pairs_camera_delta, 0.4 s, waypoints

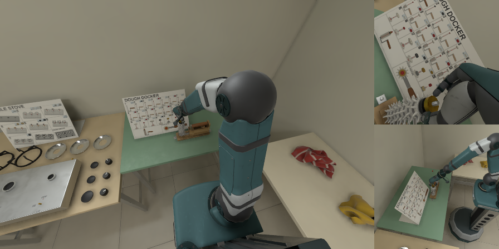R -42 -31 796, 14 55 83, -57 -64 52, 21, tips 15 21 124, 15 72 126, 6 43 71. Base. Head -10 50. Camera 778, 0 -64 -77

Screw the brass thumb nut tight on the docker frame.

position x=-2 y=+4 z=-1 rotation rx=+27.2 ry=-3.8 rz=-38.4 grip=-5 thumb thumb_x=+1 thumb_y=+5 thumb_z=+0 index index_x=+0 index_y=-5 index_z=+0 middle middle_x=+0 middle_y=+0 middle_z=+4 | base forward=+0 left=+0 turn_left=-0.1
